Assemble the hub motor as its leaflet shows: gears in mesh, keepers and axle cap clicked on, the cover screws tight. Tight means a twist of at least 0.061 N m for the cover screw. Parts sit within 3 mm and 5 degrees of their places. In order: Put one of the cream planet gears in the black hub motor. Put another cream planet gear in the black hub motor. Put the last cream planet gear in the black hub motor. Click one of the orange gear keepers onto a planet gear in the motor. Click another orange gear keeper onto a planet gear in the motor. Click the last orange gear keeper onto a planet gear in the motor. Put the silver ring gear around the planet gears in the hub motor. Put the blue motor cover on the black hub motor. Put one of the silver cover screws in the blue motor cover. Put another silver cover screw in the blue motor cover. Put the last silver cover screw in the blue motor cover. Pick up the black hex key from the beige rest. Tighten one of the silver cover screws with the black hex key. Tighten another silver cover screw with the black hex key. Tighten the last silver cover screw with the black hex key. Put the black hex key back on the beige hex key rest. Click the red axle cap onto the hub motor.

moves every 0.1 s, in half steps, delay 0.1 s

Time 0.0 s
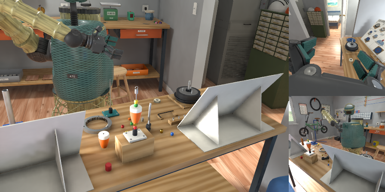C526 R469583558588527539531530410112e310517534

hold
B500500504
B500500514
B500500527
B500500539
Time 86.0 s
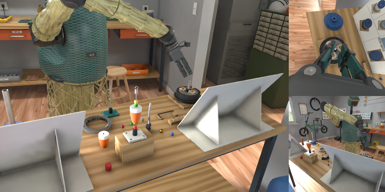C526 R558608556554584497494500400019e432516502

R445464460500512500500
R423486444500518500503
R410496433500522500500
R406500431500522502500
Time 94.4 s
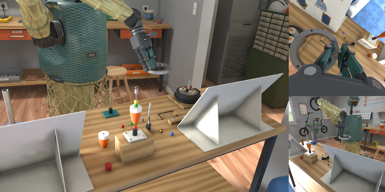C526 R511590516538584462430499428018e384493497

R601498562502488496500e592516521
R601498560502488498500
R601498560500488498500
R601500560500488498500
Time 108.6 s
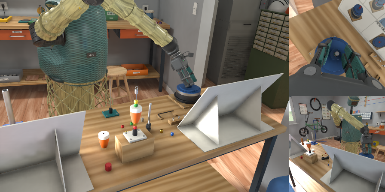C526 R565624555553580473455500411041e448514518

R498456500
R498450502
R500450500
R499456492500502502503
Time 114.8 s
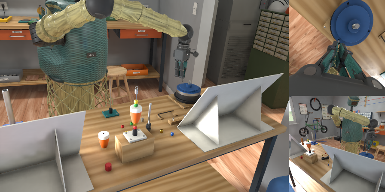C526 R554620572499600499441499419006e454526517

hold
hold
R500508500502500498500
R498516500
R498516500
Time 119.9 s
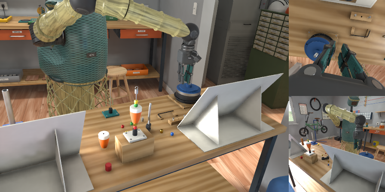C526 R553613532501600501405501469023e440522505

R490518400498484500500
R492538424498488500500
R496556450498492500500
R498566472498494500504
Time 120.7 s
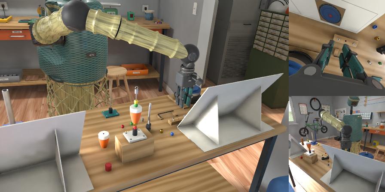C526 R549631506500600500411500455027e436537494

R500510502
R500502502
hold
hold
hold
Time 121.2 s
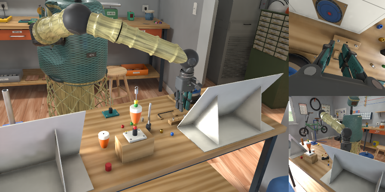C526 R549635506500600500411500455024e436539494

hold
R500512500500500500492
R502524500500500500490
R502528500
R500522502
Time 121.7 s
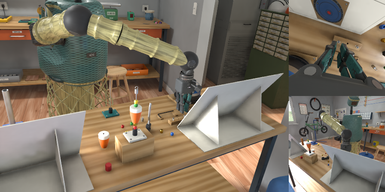C526 R550638506500600500411500455014e437540494

R498518502
R500514500
R500510500
hold
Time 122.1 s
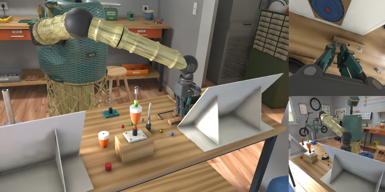C526 R550642506500600500411500455014e438543494

hold
R500498500500500500486
hold
hold
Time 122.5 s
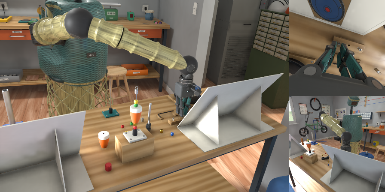C526 R550643506500600500411500455008e438543494

hold
hold
hold
R500486500
R500470500
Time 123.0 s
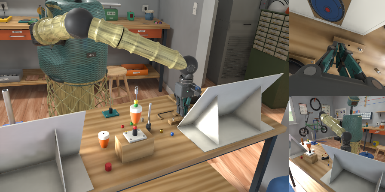C526 R550642506500600500411500455007e438543494

R500458500
R498456502
R500462504500492500500
R503472508500480500500
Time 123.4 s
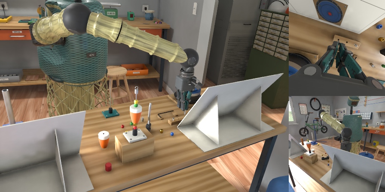C526 R550634507500600500411500454007e436539494

R503482516500466500500
R504488520500454500500
R504488524500446500500
R504488526500444500500
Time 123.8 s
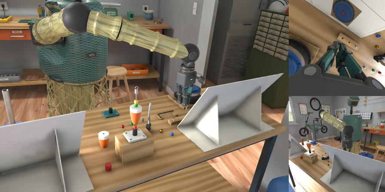C526 R550630510500600500428500430007e436538494

R504490526500444500500
R504490524500444500500
R504490524500444500500
R504490524498444500500
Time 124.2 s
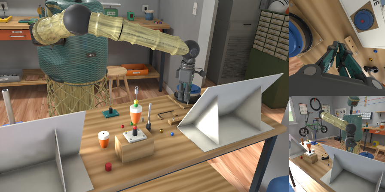C526 R551627516500600500464501407007e437540494

R504490526498444500500
R504488526500444500500
R504488526500444502500
R504490524500442500500
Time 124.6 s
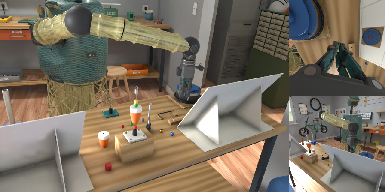C526 R552625521500600500507500400007e438541494

R506490526500442500500
R504490526500444500500
R504488526500444500500
R504490524500444500500
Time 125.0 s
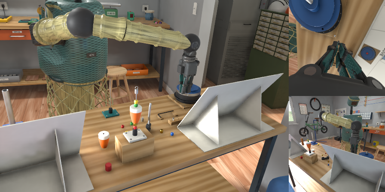C526 R554622526500600500549500413007e440543495

R504490524500444500500
R504490524500444500500
R504488524500444500500
R504488524500444500500
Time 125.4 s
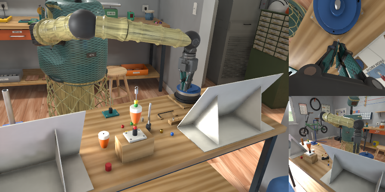C526 R555620532500600500582500442007e441544496

R504490524498448500500
R504490522498452500500
R503494518500460500500
R503502514500470502500
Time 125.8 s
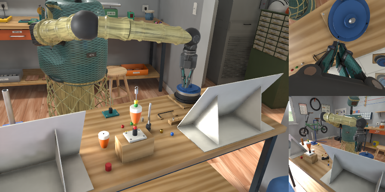C526 R556618536500600500597499478007e443545497

R501510508500484502500
R500514504500494500500
R500510500
R500504498
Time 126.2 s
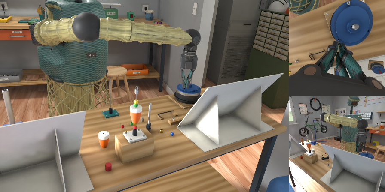C526 R556620538500600500599500489007e444547497

hold
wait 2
R500508500
R500518502
R500518502
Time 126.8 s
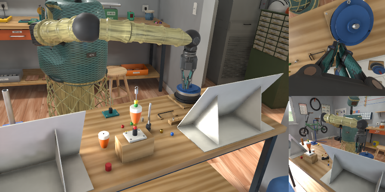C526 R556621538500600500599500488007e444548497

R500510500
R500506500
R500506500
hold
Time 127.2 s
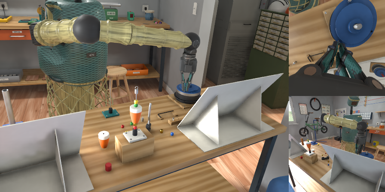C526 R556624538500600500599500488007e445549497

hold
hold
R500508502
R500516500
R500518500
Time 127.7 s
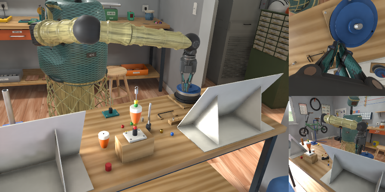C526 R556625538500600500599500488007e445550497

R500516500
R500512502
R500508502500504500500
R496504500500518500500
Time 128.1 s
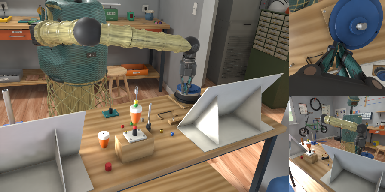C526 R556629538500600500599500488007e445552497

R494504502500534500500
R492504503500550500500
R488504505500564500500
R489504507500568500500
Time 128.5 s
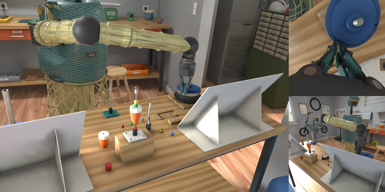C526 R555629538500600500594500465007e444550496

R491504507500562500500
R493504507500550500500
R495504506500540502500
R496504504500528502500
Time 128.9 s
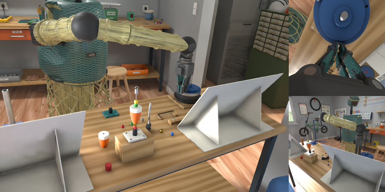C526 R553629539501600500571499430007e443546497

R498504502500518500500
hold
hold
R500502500500500502514
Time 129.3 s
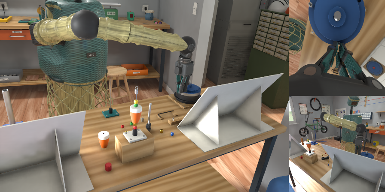C526 R552629540501600500557500418007e443545497

R500500500500500502505
hold
hold
hold
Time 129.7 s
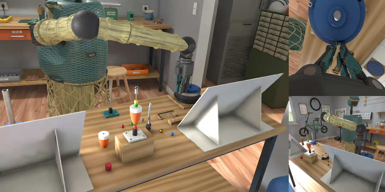C526 R552629540500600500557500418012e443545497

hold
R500484500
R500466500
R500452500
R498452496500496500505
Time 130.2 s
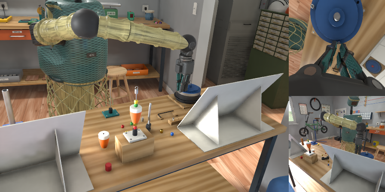C526 R552625540500600500557500418012e443543497

R494468480500484500500
R493486462500470500500
R489498445500456500500
R486502433500446500500
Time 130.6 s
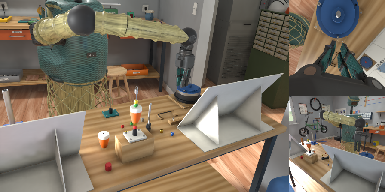C526 R551618536500600500567500425017e440541496

R484504429500442500500
R484504427498440500506
R486504427498440500500
R486504429500442500500
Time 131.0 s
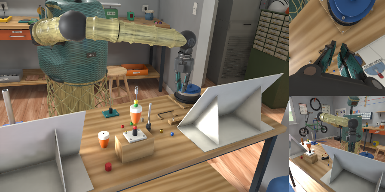C526 R548619520500600500592500461019e433545489

R484504427500442500500
R484502427498440500500
R484502429498440500500
R486508433498444500500
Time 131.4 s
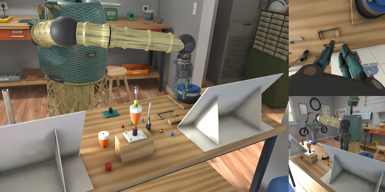C526 R544619504501600500600499505023e426550483

R489526441498452500505
R492542454498462500500
R494554474500478500500
R497558488500492500497
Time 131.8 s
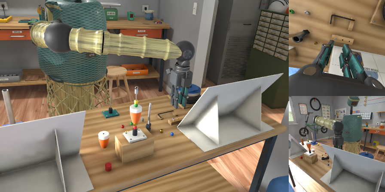C526 R541625491500600500591499541028e422555480

R500544496498498500500
R500526500
R500510502
R500502502500500500500
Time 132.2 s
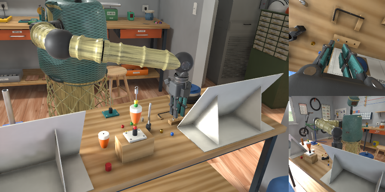C526 R541635490500600500589500545025e422560479

R500500500
R500500500
hold
hold
R498512500500500500492
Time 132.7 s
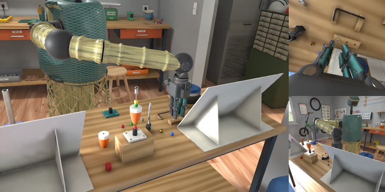C526 R541635490500600500589500545025e422561479

R498524500500500500490
R498528500
R500524500
R500518502
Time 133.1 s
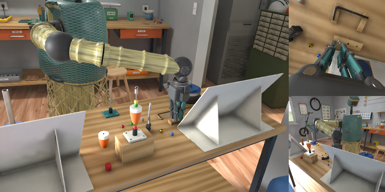C526 R540639490500600500589500545015e422562479

R500514502
R500508500
hold
R500498500500500500485
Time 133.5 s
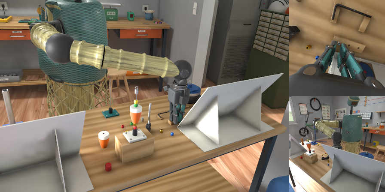C526 R540643490500600500589500545015e423564479

hold
hold
hold
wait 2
R500486500
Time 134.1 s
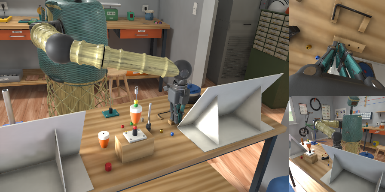C526 R540643490500600500589500545007e423564479

R500472500
R500458502
R498452502
R500438502
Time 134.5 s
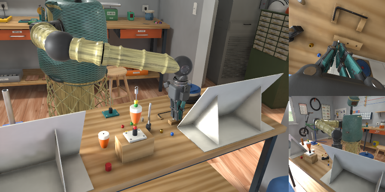C526 R540637490500600500589500545007e422561479

R502426506500498500500
R512434519500490502500
R523454536500480502500
R541478561500470500500
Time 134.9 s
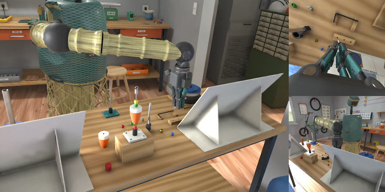C526 R541622491500600500588500548007e422554480

R553490580500460500500
R560494591498452500500
R562496595498450500500
R562498595500450500500
